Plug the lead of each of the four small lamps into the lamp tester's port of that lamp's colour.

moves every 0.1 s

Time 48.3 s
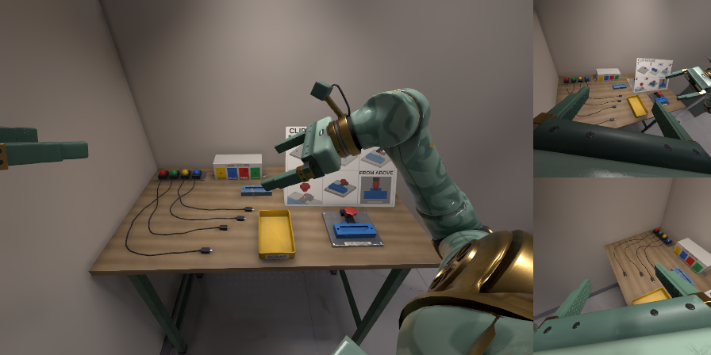C536 R501558345419553525524491597110e590583316 L427533322541539583590498457110e388568234 E461536

hold
B501499497
B504495491
L501500500 B508489482
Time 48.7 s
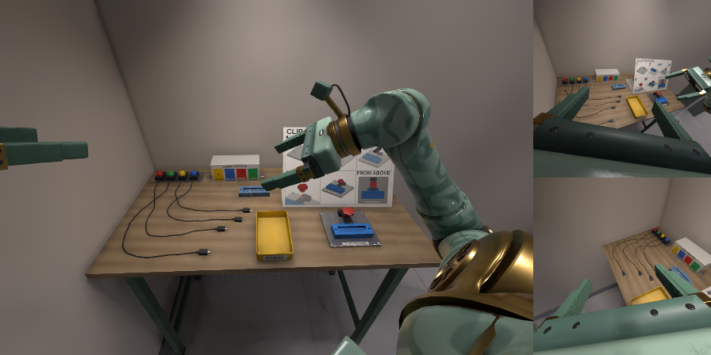C535 R501558345419554525524491597110e590584317 L427533322541538583590498457110e388568233 E461536

B512484472
L502500503 B516479463
B520474455
B522470449
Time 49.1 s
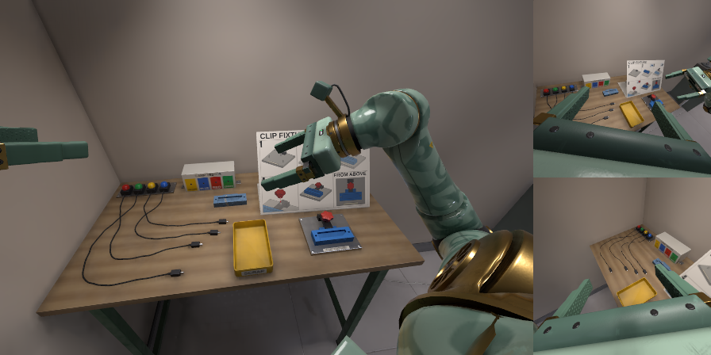C536 R501558345419554525524491597110e588584316 L427533322541538583590498457110e388568230 E461536

B524467443
B526464439
B527462436
B528461434
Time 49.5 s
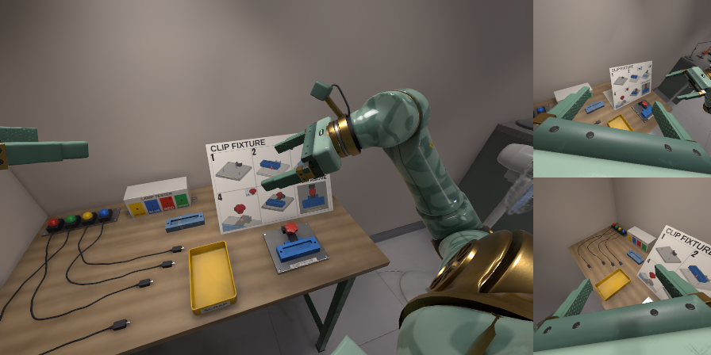C536 R501558345419554525524491597110e587584316 L427533322541539583590498457110e387568228 E461536

R501499499 B528461433
B527462435
B526464438
B524467443
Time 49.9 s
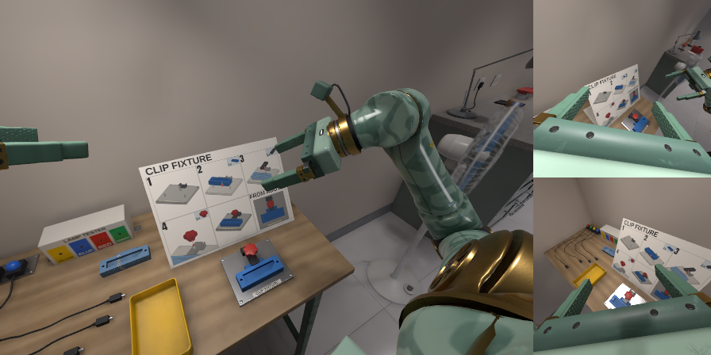C536 R501558345419553525524491597110e587583316 L427533322541539583590498457110e387568229 E461536

B522470449
B520474455
B516479463
B512484471
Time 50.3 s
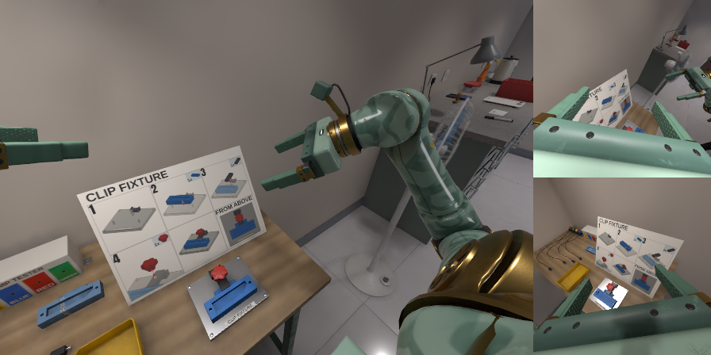C536 R501558345419554525524491597110e589583315 L427533322541539583590498457110e387568231 E461536

B509489480
B505494490
hold
hold
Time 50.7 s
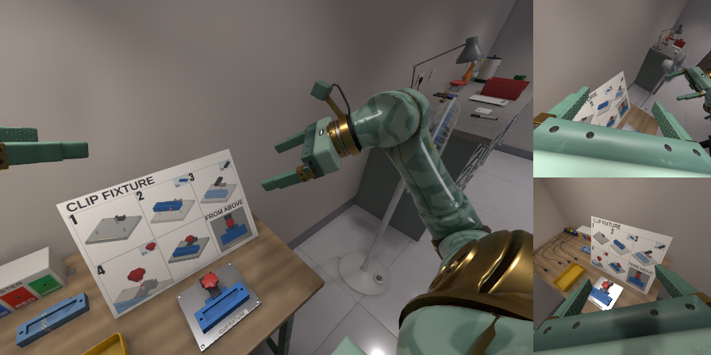C536 R501558345419554525524491597110e590583316 L427533322541539583590498457110e388568234 E461536

hold
hold
hold
hold
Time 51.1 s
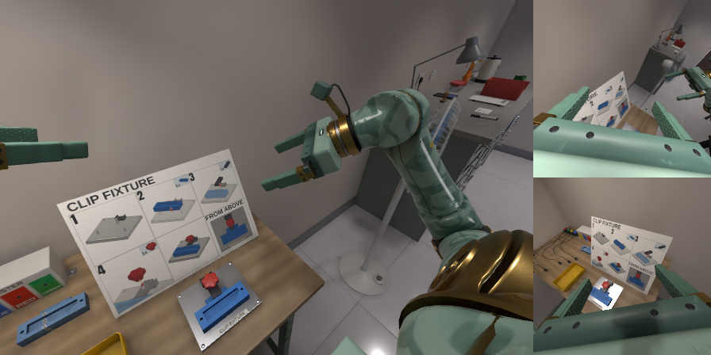C536 R501558345419554525524491597110e590583316 L427533322541539583590498457110e388568234 E461536

hold
E504500
E522503
E552507
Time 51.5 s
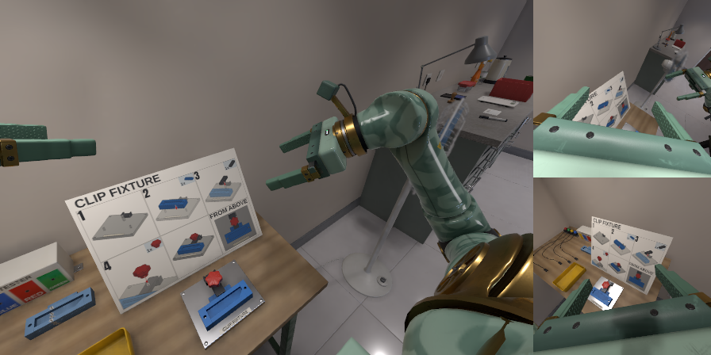C536 R506558345420554528528491596110e594583312 L431533325544539581588498453110e388568239 E463536

E586512
E616515
E634517
E638518
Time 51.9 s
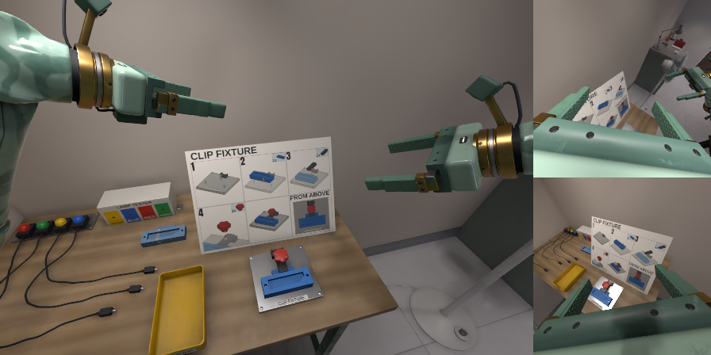C539 R557556329442554562569491572110e620582260 L482531345576539552557498418110e404566288 E491540

E627517
E601514
E565509
hold
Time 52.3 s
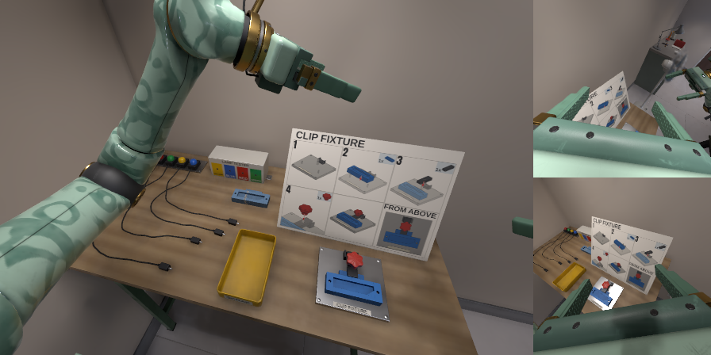C543 R592555297472554580592491538110e622581209 L529530342591539517519498402110e435565321 E514543

hold
hold
hold
hold
hold
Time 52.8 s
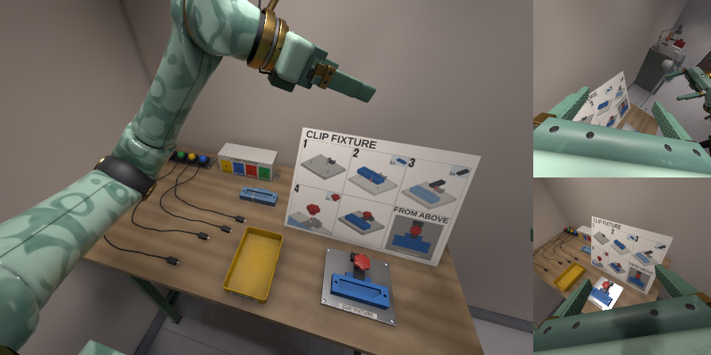C543 R593555295474554580593491536110e621581205 L532530342591539514516498401110e437565323 E516543

L493511501500501501460
L486523504500503503460
L479535506501505505460
L476541507501506506467
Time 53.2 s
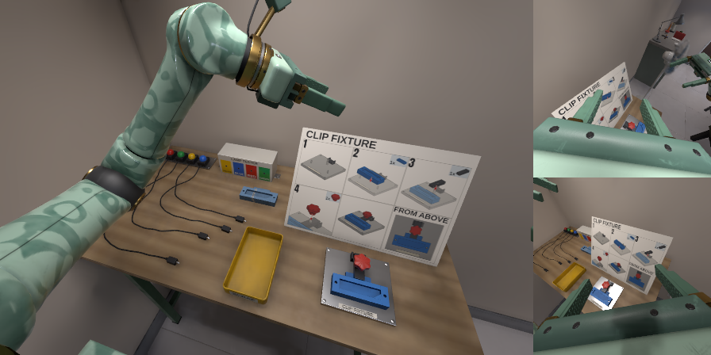C543 R593555295474553580593491536110e621581205 L526541344590543510511500401052e431569321 E516543

L474545507500506506500
L474545507500506506500e475518486
L474545507501506506500
L474545507501506506500
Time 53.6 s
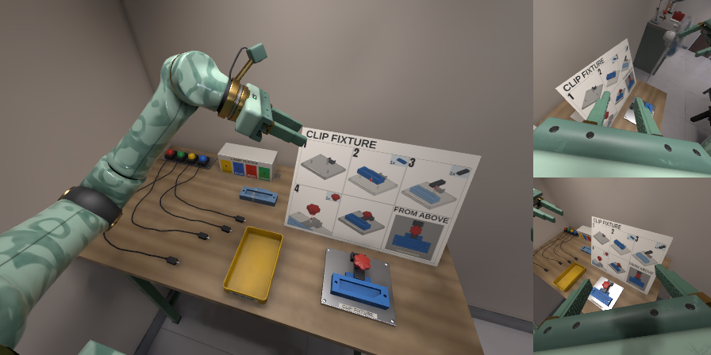C543 R593555295474554580593491536110e621581205 L515560347586550503503501400042e420577315 E516543

L474545508500506506500
L474545508500506506500
L473545507500506507500
L473546507501506507500e485505489
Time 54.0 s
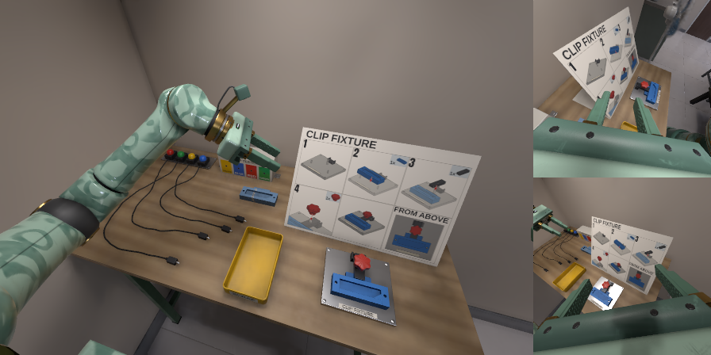C543 R593555295474553580593491536110e621581205 L504579350581558496494502400042e411579310 E516543

L473545508501506506500
L474545507500506506500
L474545507500505507500
L473545507501505507500
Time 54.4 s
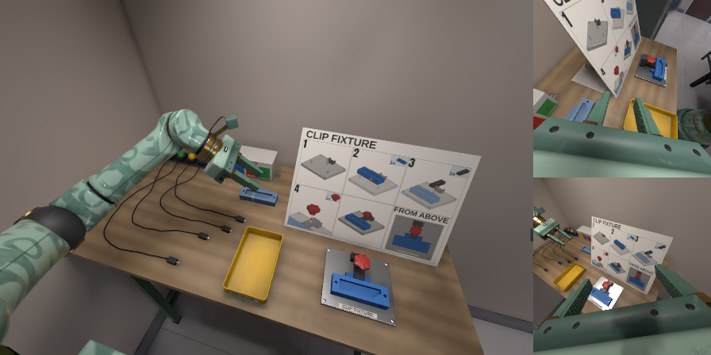C543 R593555295474554580593491536110e621581205 L493599354576565490486501401042e406581307 E516543

L473545508501506506500
L473545508501506506500
L473545508501506506500
L474543507501506507500
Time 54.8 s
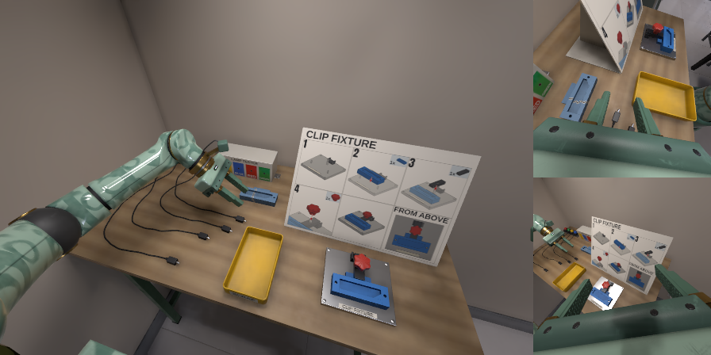C543 R593555295474554580593491536110e621581205 L482618358569571484476501403042e404581305 E516543

L478537506500505506500
L482530505500503504500e506504501
L487522503501502503500
L491516502501502503500
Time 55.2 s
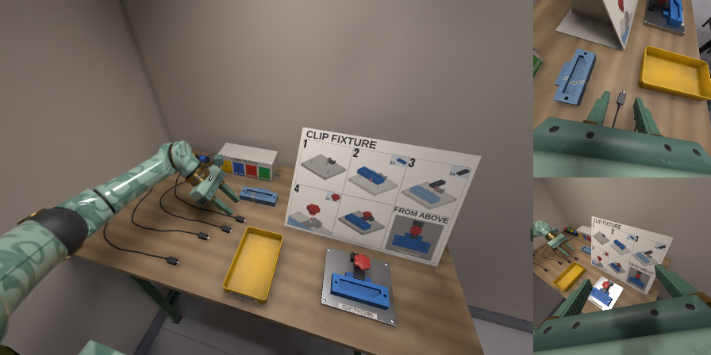C543 R593555295474554580593491536110e621581205 L475630360564574481471500404042e406582306 E516543

L496507501
hold
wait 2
L500500500
hold
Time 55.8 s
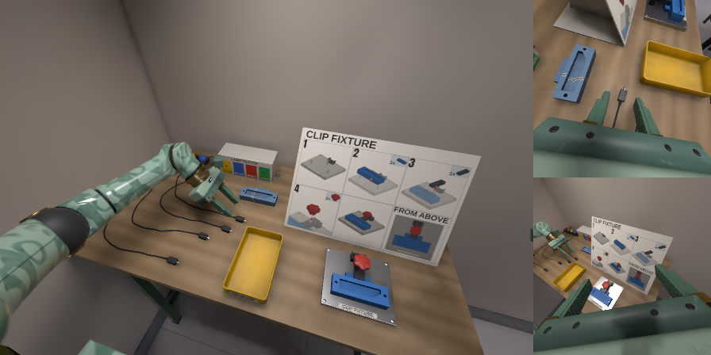C543 R593555295474554580593491536110e621581205 L474631360563575481471500404042e406582306 E516543

hold
hold
L502504498500502500483
L505510497500505500500
L507516496500507500500
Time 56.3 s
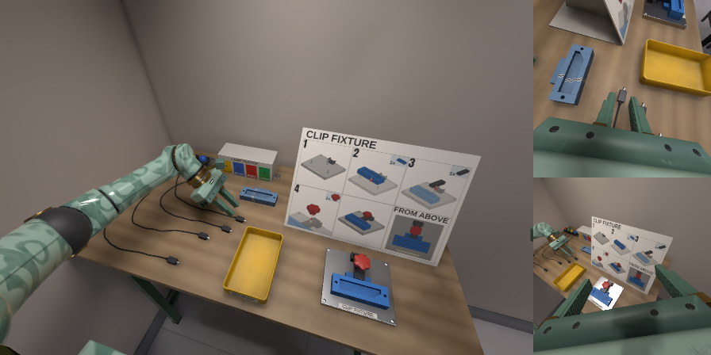C543 R593555295474554580593491536110e621581205 L475633359562575479468500405025e408582307 E516543

L508519496500507500500
L507518496500505500500
L505515497
L502510498500500500500
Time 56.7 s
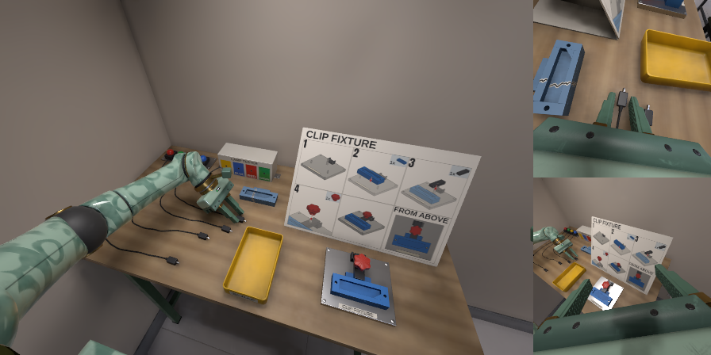C543 R593555295474554580593491536110e621581205 L478641358561575474461500408025e414584308 E516543

L501506499
L500503500
hold
hold
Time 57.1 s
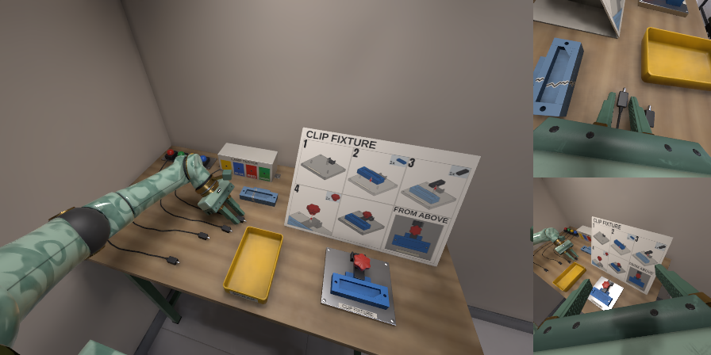C543 R593555295474553580593491536110e621581206 L478642358561575474461500408024e414584308 E516543

L500503500500500501496
hold
hold
hold
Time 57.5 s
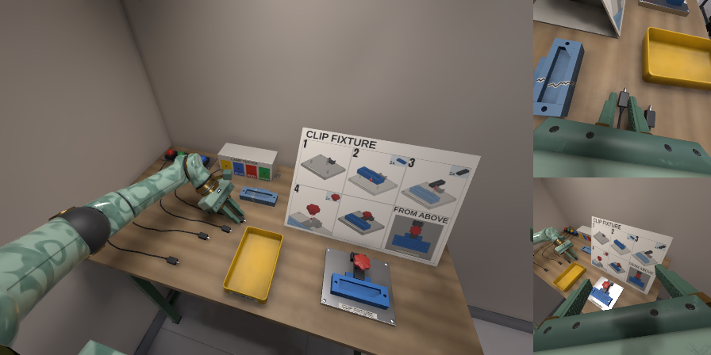C543 R593555295474553580593491536110e621581206 L478642358561575475461501408020e414584309 E516543

L500503498499500500479
hold
hold
hold
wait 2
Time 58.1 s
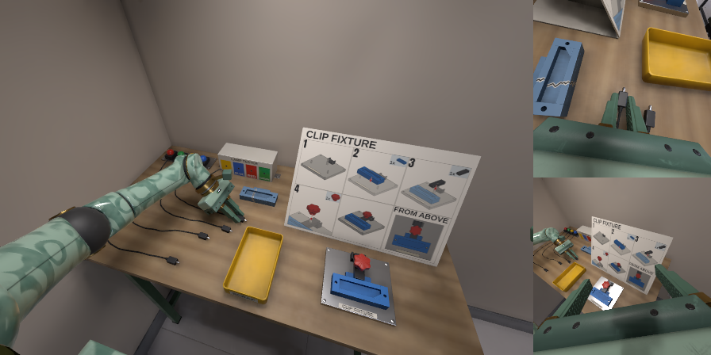C543 R593555295474553580593491536110e621581205 L478642358561575474461500408015e414584308 E516543

L500494499500497501500
L500484500500495501500
L499472504500492500500
L497468506500489499500
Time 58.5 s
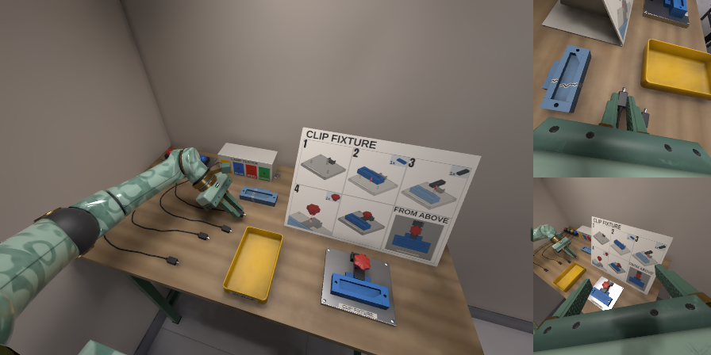C543 R593555295474553580593491536110e621581205 L478634359563575480470500405015e410583307 E516543

L496476509500485499500
L495487512500483500500
L493494514500481500500e492507489
L492497515500481500500
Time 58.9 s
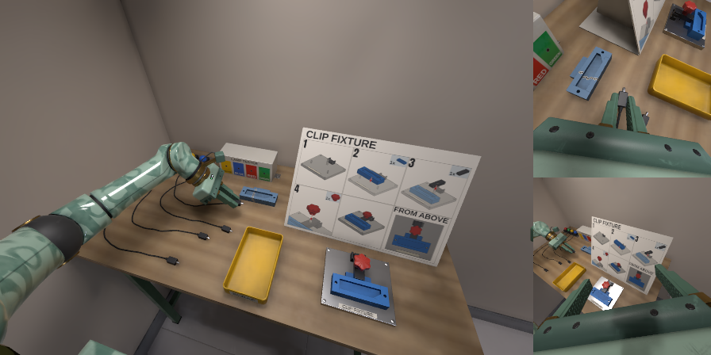C543 R593555295474554580593491536110e621581205 L476629364566575496495500400015e404584304 E516543

L492499516500480500500
L491500517500480500500
L490501518501481500500
L490501517501481500500
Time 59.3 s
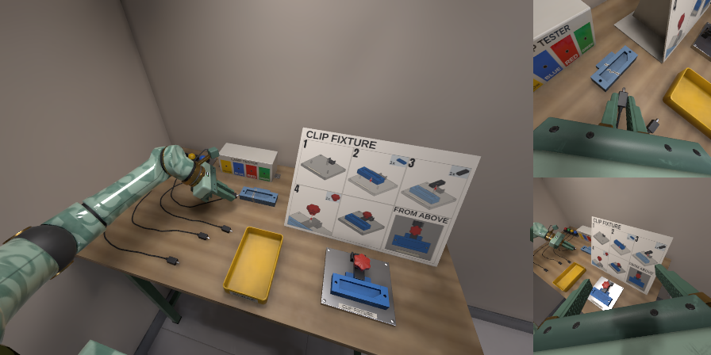C543 R593555295474554580593491536110e621581205 L472629372564575515523500403015e402586300 E516543

L490501517500480500500
L490500517500480500500
L490500517501481500500
L489500517501481500500
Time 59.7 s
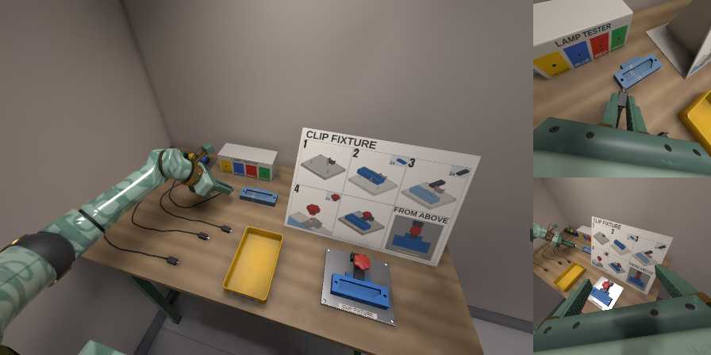C543 R593555295474554580593491536110e621581205 L468629379558575533549500413015e402588297 E516543

L489501517500480500500e504508495
L489501516500480500500
L489500516500481501500
L489500516501481501500
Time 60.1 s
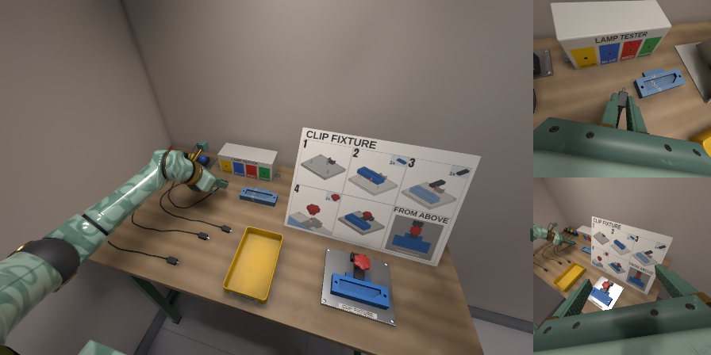C543 R593555295474554580593491536110e621581205 L463629386546575547572500430015e403591296 E516543

L489501517501480500500
L489502516500480500500
L490502515500480501500
L493502515500481501500e509500506
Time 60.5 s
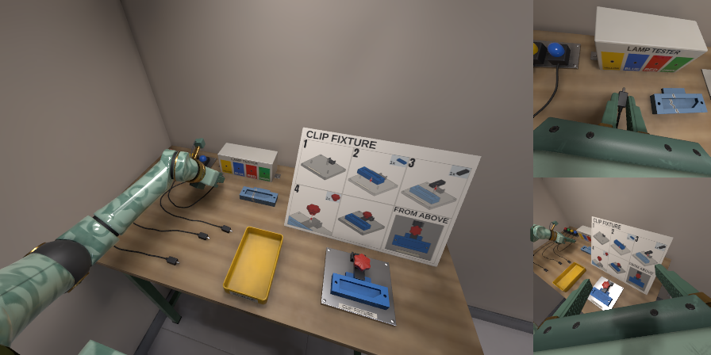C543 R593555295474554580593491536110e621581205 L459630393531575559589500453015e407593297 E516543

L495504517500484500500e508496511
L496506519500488500500e509493513
L499507517500491500500e509492513
L500505513501493500500e507492511
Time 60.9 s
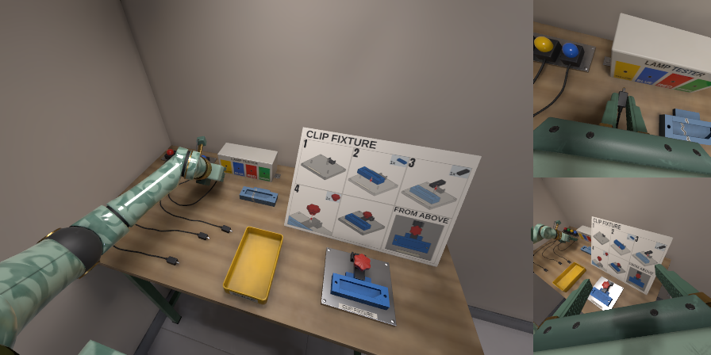C543 R593555295474554580593491536110e621581205 L458633400521575563595500469015e411590302 E516543

L500503506e504496506
L500501501500499500500e501498502
hold
hold
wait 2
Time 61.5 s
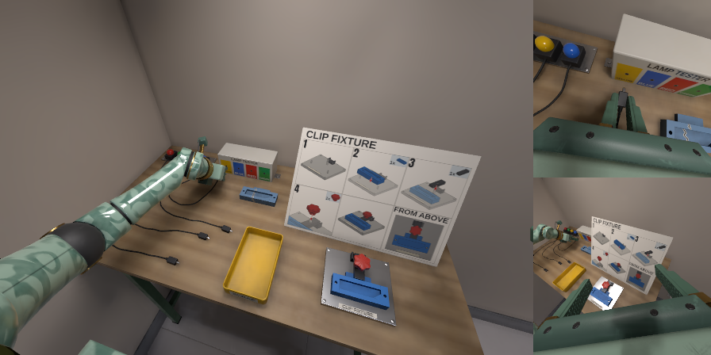C543 R593555295474554580593491536110e621581205 L458633402520575564596500471015e412589303 E516543

hold
L502499506500500501500e503495506
L504498512501500501500e506491511
L505498514e508491512
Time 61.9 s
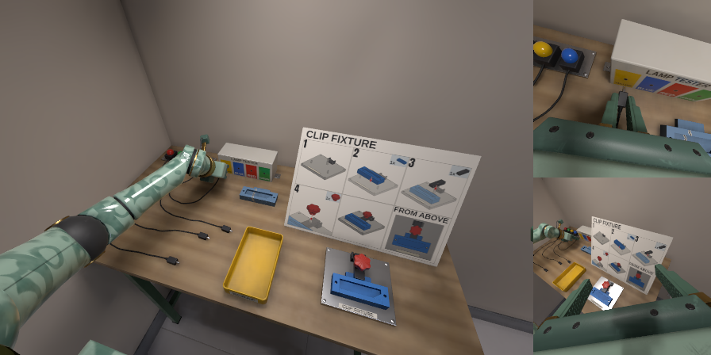C543 R593555295474554580593491536110e621581205 L459633405519574564596501471015e413587306 E516543

L504499512e508492510
L503499508e506493508
L502499506e504494506
L501499505e503495505
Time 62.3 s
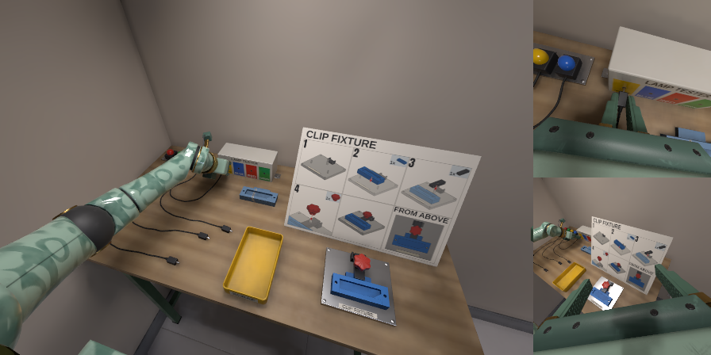C543 R593555295474554580593491536110e621581205 L461633408519574564596501471015e416584309 E516543

L501499505e503495505
L501499504501500500500
hold
hold
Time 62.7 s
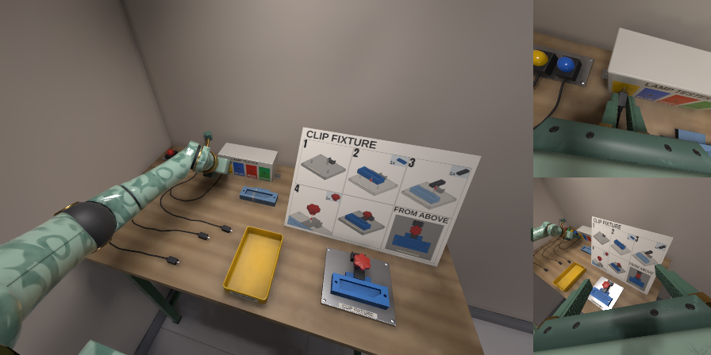C543 R593555295474553580593491536110e621581206 L461633409519575564596501471015e417583310 E516543

L501499505
L502499508
L502499510
L503499512
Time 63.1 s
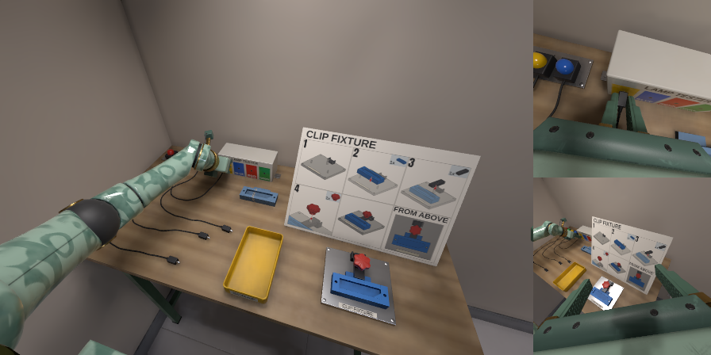C543 R593555295474553580593491536110e621581206 L461633411519575563596501471015e418582312 E516543

Le506495505
hold
hold
hold
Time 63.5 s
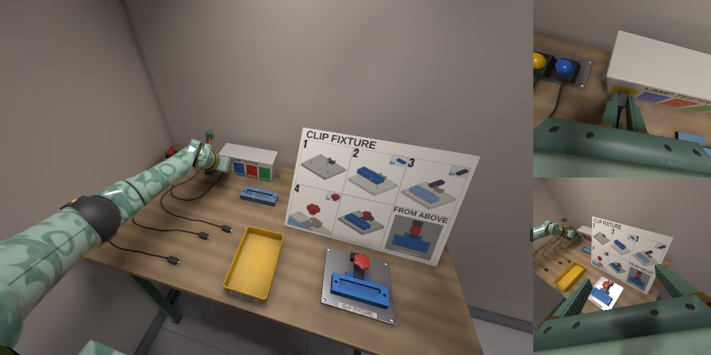C543 R593555295474553581593491536110e621581206 L461633411519575563596501471015e419581313 E516543

L501499505
L500499502
L500499500
L499499499
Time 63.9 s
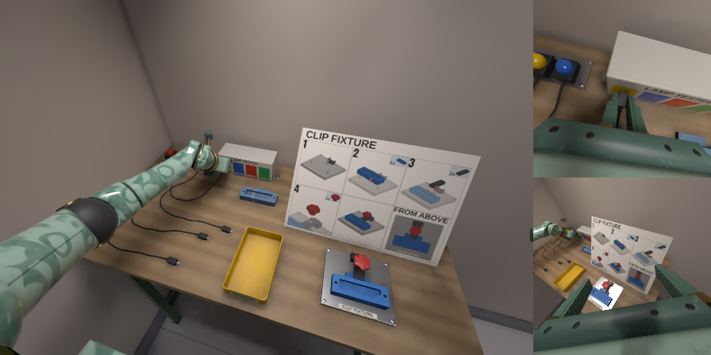C543 R593555295474554580593491536110e621581205 L461633410519575564596501471015e417582311 E516543

L500499498
hold
hold
hold
L499499498500500500512
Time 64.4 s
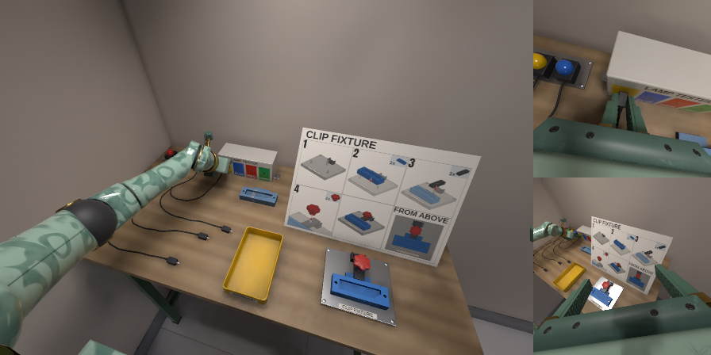C543 R593555295474554580593491536110e621581205 L461633410519574565596501471015e417582311 E516543

hold
L499499498
hold
L500496497500502500500
